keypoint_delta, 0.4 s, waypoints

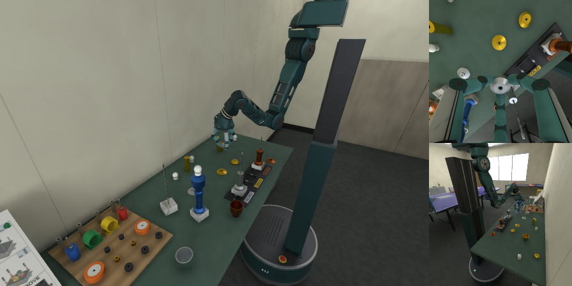R 52 481 888, 5 100 1, 94 -4 -35, 31, tips 0 -24 151, 20 12 151, -21 12 152. Base. Camera 697, 0 47 88, 100 -1 0

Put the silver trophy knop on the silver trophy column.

R548434419505499477482502518t500513495i484491492m517488491
